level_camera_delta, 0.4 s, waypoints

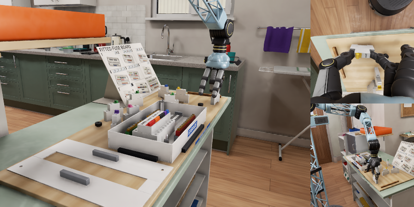R 292 276 1161, 0 100 0, -53 -1 -85, 38, tips 0 -32 175, 30 112 167, 0 30 177, -30 113 166. Camera 352, 1 29 96, 100 -2 0

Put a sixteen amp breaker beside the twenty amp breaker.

R499479499500500500486t500521493i500487508m500467487r500488507
